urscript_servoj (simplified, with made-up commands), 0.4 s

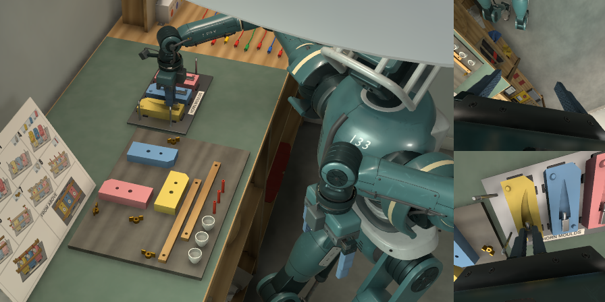R joints 82 102 -94 93 -89 78 30, 293 -604 64, 0 0 -100, -63 -77 0, 13. L joints -10 129 39 116 -45 92 -136, 323 263 345, 0 0 -100, 0 100 0, 110. Torso joints 402. Base. Camera 879 947 1336, -34 -67 -66, -91 42 4
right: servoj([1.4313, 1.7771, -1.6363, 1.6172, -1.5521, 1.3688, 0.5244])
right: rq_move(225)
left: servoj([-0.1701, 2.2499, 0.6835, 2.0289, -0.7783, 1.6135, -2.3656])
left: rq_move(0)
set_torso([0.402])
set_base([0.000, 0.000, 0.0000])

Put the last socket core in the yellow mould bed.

right: servoj([1.4250, 1.7786, -1.6439, 1.6238, -1.5524, 1.3550, 0.5282])
right: rq_move(255)
set_base([0.000, 0.000, 0.0001])
